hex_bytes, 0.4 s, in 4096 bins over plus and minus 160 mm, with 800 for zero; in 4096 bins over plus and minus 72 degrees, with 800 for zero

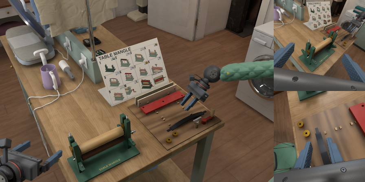R 233 901 1017, -62 72 -31, -43 2 90, 34. L -311 667 549, 31 37 88, 94 0 -33, 110. Base. Camera 1032, -1 62 79, 100 1 0

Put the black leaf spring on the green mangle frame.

61580E82B86481F778B148037FF808800800800000800800800
